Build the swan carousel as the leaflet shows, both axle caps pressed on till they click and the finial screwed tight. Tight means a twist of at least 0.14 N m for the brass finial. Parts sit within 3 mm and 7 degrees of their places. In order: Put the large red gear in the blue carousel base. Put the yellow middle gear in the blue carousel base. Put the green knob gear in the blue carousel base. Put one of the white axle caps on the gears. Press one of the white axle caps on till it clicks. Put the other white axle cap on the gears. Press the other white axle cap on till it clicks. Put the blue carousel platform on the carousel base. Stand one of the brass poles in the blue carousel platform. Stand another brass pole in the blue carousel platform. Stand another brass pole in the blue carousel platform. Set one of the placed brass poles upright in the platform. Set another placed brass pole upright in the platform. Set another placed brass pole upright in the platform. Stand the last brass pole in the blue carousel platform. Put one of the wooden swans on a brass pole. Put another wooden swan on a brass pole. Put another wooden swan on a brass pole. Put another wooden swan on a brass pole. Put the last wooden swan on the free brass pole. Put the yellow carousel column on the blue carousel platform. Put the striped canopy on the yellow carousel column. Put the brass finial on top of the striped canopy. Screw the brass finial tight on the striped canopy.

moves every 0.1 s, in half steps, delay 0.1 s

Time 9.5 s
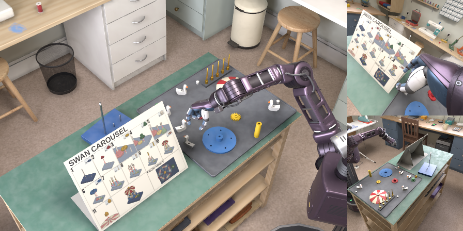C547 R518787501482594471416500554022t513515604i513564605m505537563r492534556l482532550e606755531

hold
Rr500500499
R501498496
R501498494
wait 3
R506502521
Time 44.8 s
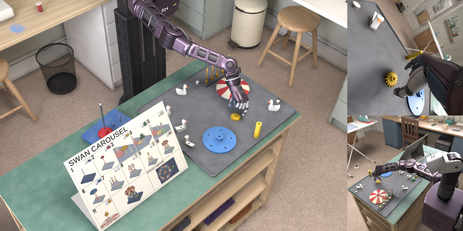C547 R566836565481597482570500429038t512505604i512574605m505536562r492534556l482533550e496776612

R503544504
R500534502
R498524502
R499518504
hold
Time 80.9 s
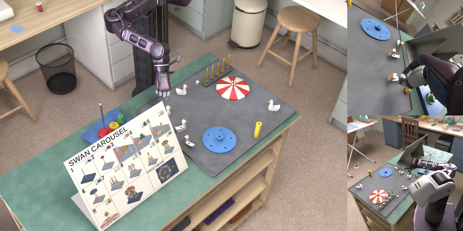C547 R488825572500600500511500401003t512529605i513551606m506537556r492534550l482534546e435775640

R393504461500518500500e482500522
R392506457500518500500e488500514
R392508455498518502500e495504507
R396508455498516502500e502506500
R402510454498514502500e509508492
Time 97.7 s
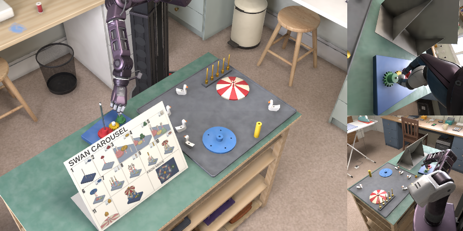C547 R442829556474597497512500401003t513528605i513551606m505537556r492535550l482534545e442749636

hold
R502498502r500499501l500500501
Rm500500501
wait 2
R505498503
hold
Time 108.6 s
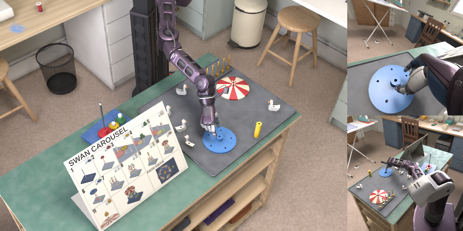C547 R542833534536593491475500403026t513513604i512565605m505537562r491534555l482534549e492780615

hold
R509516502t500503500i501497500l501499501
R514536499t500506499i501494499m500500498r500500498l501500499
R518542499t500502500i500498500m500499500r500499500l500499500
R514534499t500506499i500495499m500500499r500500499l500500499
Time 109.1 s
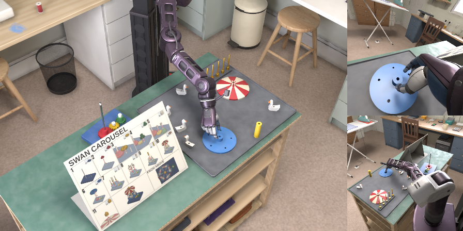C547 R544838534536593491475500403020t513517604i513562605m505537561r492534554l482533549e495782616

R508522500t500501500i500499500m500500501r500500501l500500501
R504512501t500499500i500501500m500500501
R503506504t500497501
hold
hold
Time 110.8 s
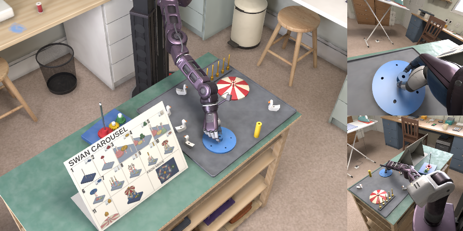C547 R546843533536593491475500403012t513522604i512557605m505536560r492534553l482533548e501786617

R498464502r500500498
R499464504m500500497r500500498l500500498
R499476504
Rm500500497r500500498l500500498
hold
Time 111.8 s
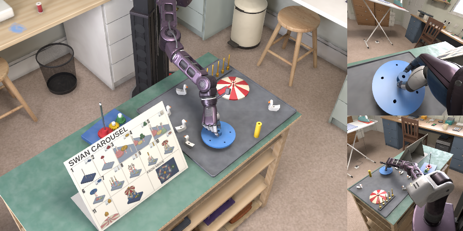C547 R543833534536593491475500403012t513523604i512557605m505537553r492535548l482535544e492780615

R411426533500510500500
R408428530500512500500
R405432526502514500500
R401434525502514500500
R400436521502514500500
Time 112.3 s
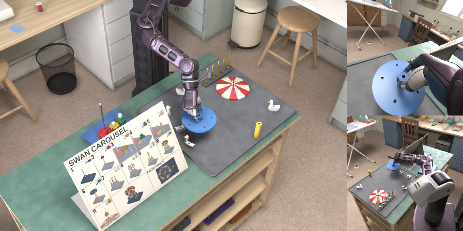C547 R521817541535593487466499406012t512523604i512557605m505537553r492535548l482535543e467767618

R399438517500514502500
R399442513500516502500
R396444512500516500500e446466537
R394446510500516500500e448474538
R394448508500516500500
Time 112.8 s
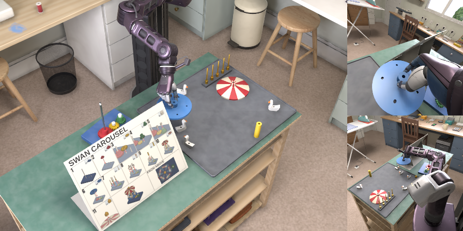C547 R496802544533593482454499411012t512523604i512557605m505537553r492535548l482535543e451756627

R395452504500516502500
R392456500500516502500
R391460496502516500500
R391462494500514500500e479496520
R390464490500514502500e486502513
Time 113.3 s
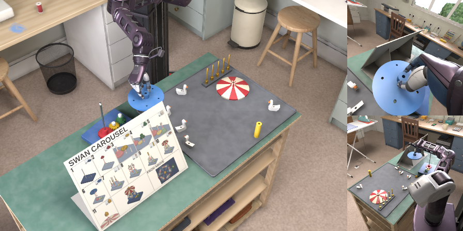C547 R469791545530593478442500418012t512523604i512557605m505537553r492535548l482535543e441750636

R390470488500514502500e493508505
R389478484500514502500
R391486482500512500500
R401498480498510502500
R417510481498506502500
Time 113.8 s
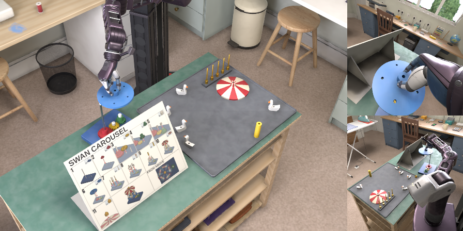C547 R440785541528593476433500425012t512523604i512557605m505537553r492535548l482535543e440752637

R449522487498504502500
R477528494
R496522501
hold
Rt500511497i502489497m500500499r500501499l500500499
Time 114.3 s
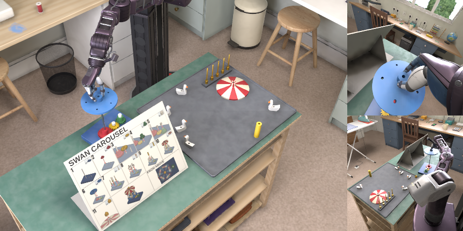C547 R428790538526593474431499427012t512523604i512557605m505537553r492535548l482535543e442756634

hold
hold
hold
hold
R507498503
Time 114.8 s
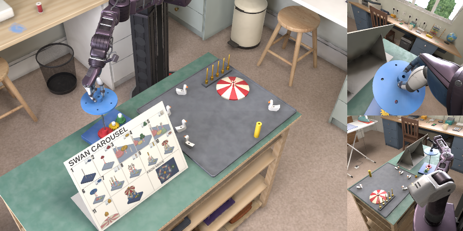C547 R428790538526593474431499428012t511523604i513557605m505537552r492536547l482535543e442756634

R509498502
hold
hold
Rt502511498
hold
R503500504502504500500
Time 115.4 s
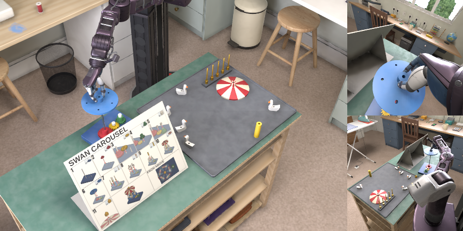C547 R428790538526593474431499428012t511523604i513557605m505537552r492536547l482535543e442756634

R502500502502510500500
R502502502502512500500
R504504501
R503506504500504500500
R503508504
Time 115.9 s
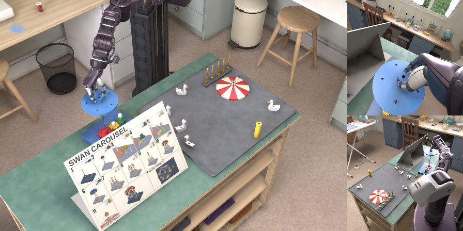C547 R428791537525593474427500432012t511523605i513557605m505537552r492536547l482535543e443756633

R503506504t503511497
hold
hold
hold
R503504504
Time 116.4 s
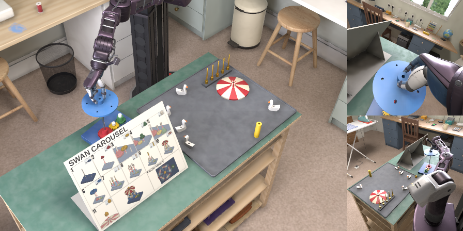C547 R428792537525593474426500432012t513523605i513557605m505537552r492536547l482535543e443756633

R503512504
R502514502
R504512501
hold
hold
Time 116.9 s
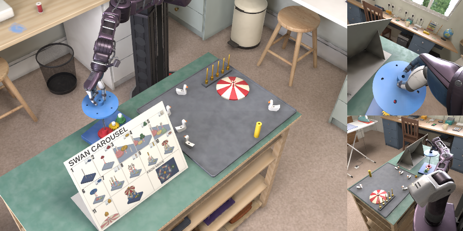C547 R428795537525593474426500432012t513522605i513556605m505537552r492536547l482535543e443757633

hold
R502516502
R502534502
R504556501
R505570503
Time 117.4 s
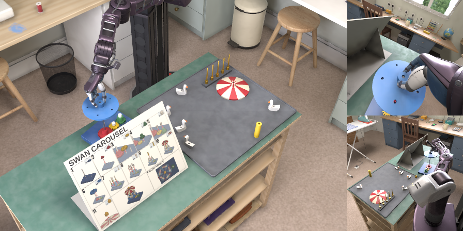C547 R428798538525593474426500433012t513522605i513556605m505537552r492536547l482535543e442758633

R505580503
R504582501e507542493
R504580501
R504576501
R505564503
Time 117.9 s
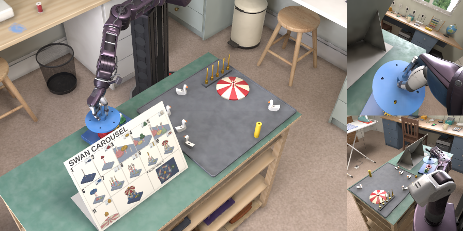C547 R428818538525593473426500432012t512522605i513556605m505537552r492536547l482535543e443766632

R504548501
R505532503
R505520503
R505510503
hold
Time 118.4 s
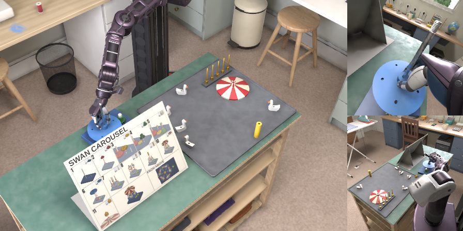C547 R428830538525593474426500432012t512522605i513556605m505537552r492536547l482535543e445772630

hold
Rt501509498i501492498
R503496504t500503499i500497499
Rt500499500i500501500
R503496504t500497500i500503500
Rt500495500i500505500
Rt501493500i501506500m500499504r500500503l500499503
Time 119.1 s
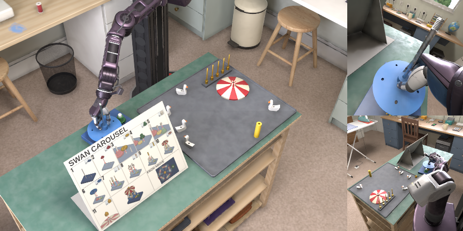C547 R428830537525593474426500432015t512520605i512559605m505537552r492536547l482535543e446772630

Rt500496500i500504500m500500505r500499503
Ri500501500m500500505r500498506l501499505
Rm500500505r500500504l500499502
Rm500500505r500500503
Rr500500502l500500501
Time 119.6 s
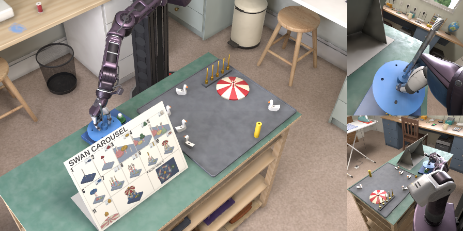C547 R428830537525593474426500432022t512515605i513563605m505537559r492534553l482533547e446772630

Rt501500500m500500502
Rr500500502
Rl500500501
Rr500500501l500500501
R501490506t500503500i500497500l501500502
R498478511t500508499i501493499m500500499r500500499l501500500
R491464518t500503500i500498500m500500501r500499500l500500501
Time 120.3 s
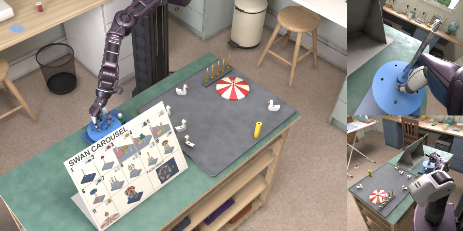C547 R428829538525593474426500432020t513516605i513562605m505537562r492534555l482533549e445772630

R485456527500498500500t500506499i500494499m500500499r500500499l500500499
R487458549500492500500t500501500i500499500m500500501r500500501l500500501
R495468578500484500500t500499500i500501500e427462579
R511480600500476500500e424464594
R529492609500468498500e433470598
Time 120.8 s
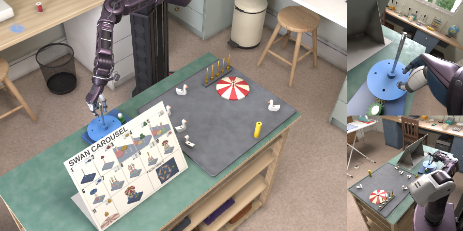C547 R425821549526593475431500428014t513521604i513558605m506537562r492534555l482533550e434763641

R547502607500464498500e447476594
R562508600500462498500e460486579
R570512590502460500500e472492564
R575512583502460500500e480488555
R579512574502460498500e495468527
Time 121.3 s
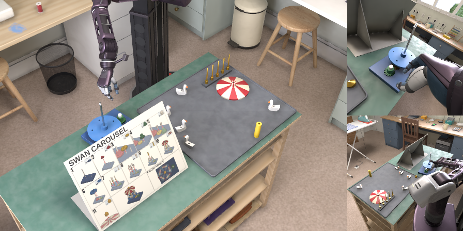C547 R437821574532593484456499410016t513520604i513559605m506537562r492534556l482533550e421757663

R583512570502458498500e508444509
R585512561502458498500e512450498
R586512557502458498500e509470496
R590512554502458498500e509480492
R591510550500460498500e511482484
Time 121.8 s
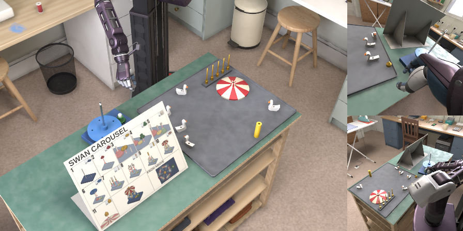C547 R457824590536593496490500401016t513520604i513559605m506537562r492534556l482533550e421748667

R592510546500460500500e514484475
R596508543502460500500e516488466
R597508541502458500500
R599508536500460498500
R600508534500460498500
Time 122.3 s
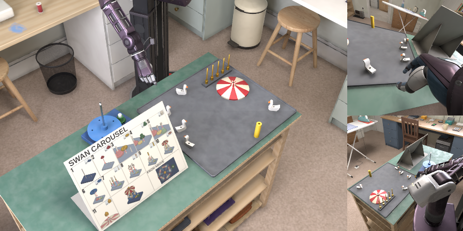C547 R479826601535593509525500403016t513520604i513559605m506537562r492534556l482533550e424746662

R606506533500460498500
R610506532502460500500
R614506531502460500500
R615508527500462500500
R615508525500466500500
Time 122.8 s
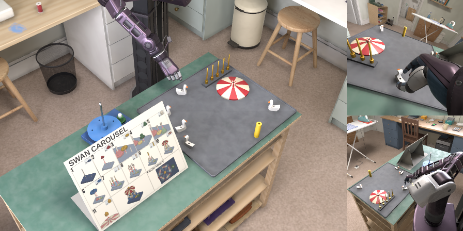C547 R506828609531593521556500417016t513520604i513559605m506537562r492534556l482533550e431748648

R616508523500470498500
R612508519500474498500
R595514517500482498500
R564522514
R534522510
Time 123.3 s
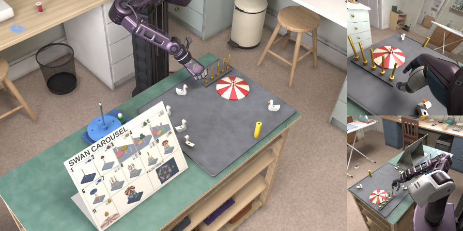C547 R531831613526593527573500431016t513520604i513559605m506537562r492534556l482533550e444758632

R513512506
hold
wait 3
R502500502
R500502500
hold
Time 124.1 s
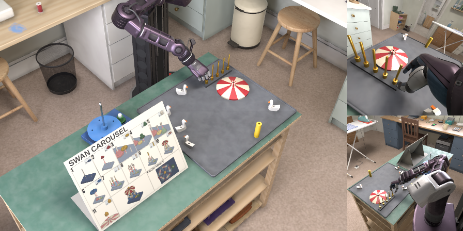C547 R534833614526593527572500431016t513520604i513559605m506537562r492534556l482533550e447762629

hold
hold
R508520509t500502500i500497500
R513538514t500504500m500500499r500500499
R515542513t500502500m499500500r499500500
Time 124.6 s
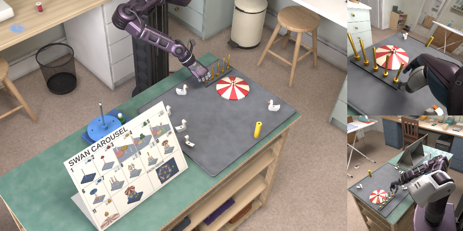C547 R534836615526593527572500431014t513520604i513558605m506537562r492534556l482533550e447762629

R510534510t500503500i500498500
R508524509t500499500i500501500
R505514507t500504499i500497499r500500499
Rt500499500i500501500m501500500r501500500
Rt500504499i500496499m501500499r500500499l500500499
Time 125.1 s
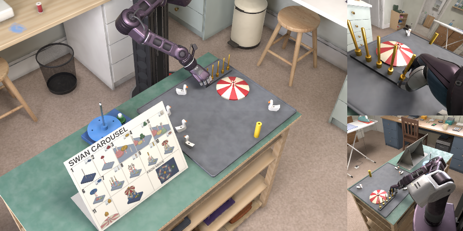C547 R536842617526593527572500431010t513524604i513556605m505537562r491534555l482533550e451767626

Rt501507499i501493499m500500497r500500497l500500498
Rt501509498i501491498m500500497l501500498
R500502502t499496501i499503501m500500501r500500501l500500501
Rt499493501i499506501m500500502r500500502
Rt499492502i499507502
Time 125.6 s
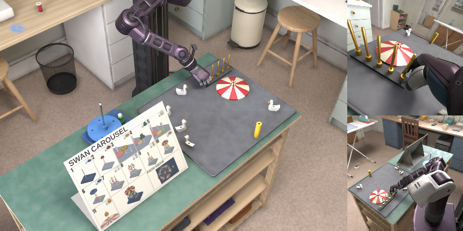C547 R536843617526593527572500431006t513526604i513553604m505536561r492534554l482533549e451767626

Rt500502500i500498500
Rt501509498i501492498m500500498r500500498l501500498
Rt500507500i500494500m500500501r500500501l501500500
hold
Rt500499500i500501500r500500501
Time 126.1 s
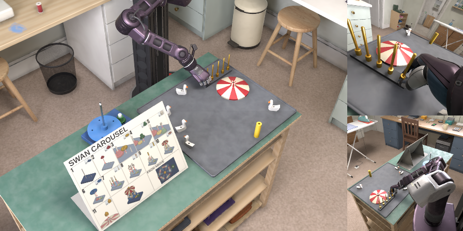C547 R536843617526593527572500431004t513527604i513552605m505536561r492534555l482533549e451767626

Rt501504498i501496498m500500499r500500499l500500499
R502496502i501495498m500500497r500500497l500500498
R502490502t500507498i500494498
R500482502t500506499m500500497r500500498l500500498
R500472502m500500497r500500498l500500498
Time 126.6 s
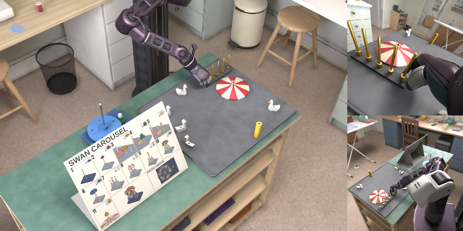C547 R536841617526593527572500431003t513528604i513551604m505537560r492534553l482533548e451767627

R500474502i501495499r500500498
Rm500500497r500500498l501501498
R502496502r500500498
hold
Ri501494498m500501498r500501498l500500498
R498496500
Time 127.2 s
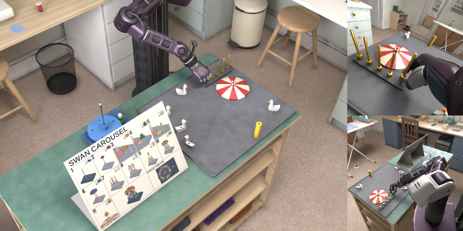C547 R536838617526593527572500431003t513528604i513551605m506537556r492534550l483534545e449765627

R488484490e484492511
R471470477500506500500
R447458459500514500500
R429454446500524500500
R417454438498530500500
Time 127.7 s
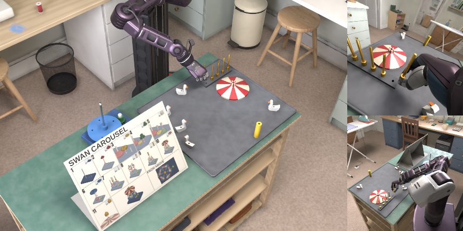C547 R531833612527593526569500428003t513528604i514551605m506538554r492535548l482534544e444761631

R413460437498534500500
R411464438500538500500e466464545
R409470440500540500500e469474542
R409472440498540500500e473480540
R412476443498540502500e480486532
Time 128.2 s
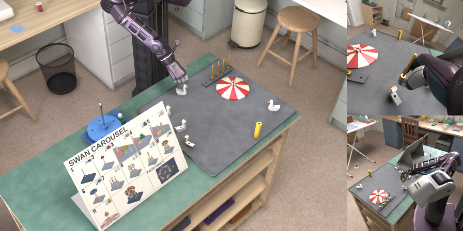C547 R509823596534593517545499411003t513528604i514551605m506538554r492535548l482534544e434751643

R415480447500540502500e483492528
R417484449500540500500
R415486449498542500500
R415488451498542502500
R413490451498542502500
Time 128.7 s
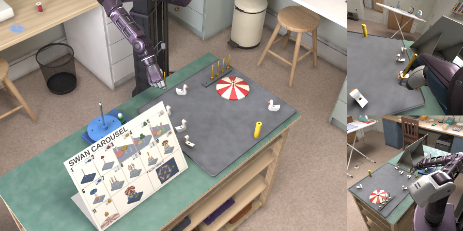C547 R487818582537593504512499401003t513528604i514551605m506538554r492535548l482534544e430748651

R413492451500540502500
R411494452500540500500e494512503
R409496452498542500500t501507498r500501500l500501500
R407500452498542502500
R406504453498540502500
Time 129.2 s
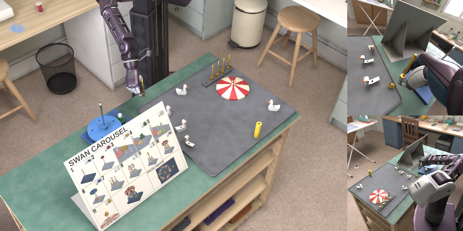C547 R464816569536593490476499403003t513528604i514551605m506538554r492535548l482534544e428750653

R401506452500540502500
R399510452498538502500
R397514452498536502500e514528469
R400520454498534502500e516540466
R409524458500528502500e518552464
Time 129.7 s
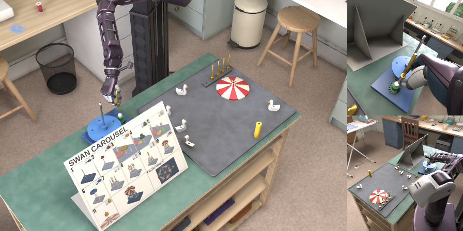C547 R438819556530593479446499416003t513528604i514551605m506538554r492536548l482535544e430753648

R422528466498520502500
R449530479
R474528491
R493518497
hold
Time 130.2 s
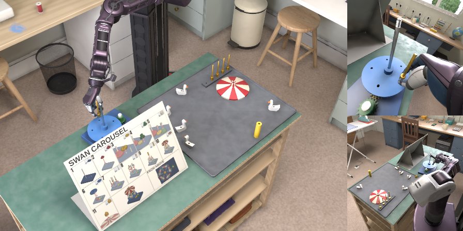C547 R421826549527593475434498425003t513528604i514551605m506538554r492536548l482535544e433764642

hold
hold
hold
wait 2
R505498503
hold
